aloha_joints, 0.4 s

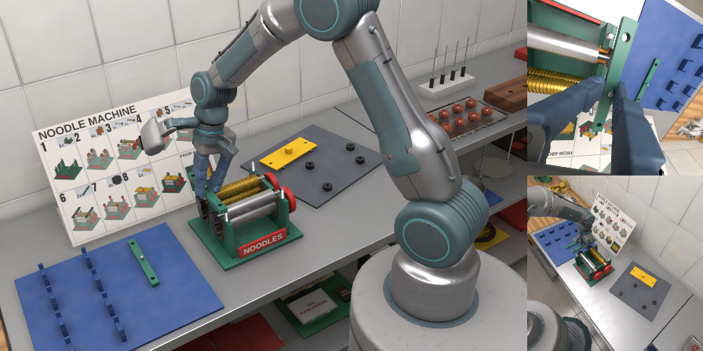R joints -8 27 107 19 43 7, 556 130 170, 5 23 -97, 20 95 23, 17. Torso joints 233. Base. Camera -325 705 928, 62 -54 -57, -68 -73 -5
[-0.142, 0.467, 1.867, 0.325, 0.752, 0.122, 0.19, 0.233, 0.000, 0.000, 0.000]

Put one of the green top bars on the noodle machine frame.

[-0.133, 0.471, 1.864, 0.314, 0.760, 0.122, 0.00, 0.233, 0.000, 0.000, 0.000]
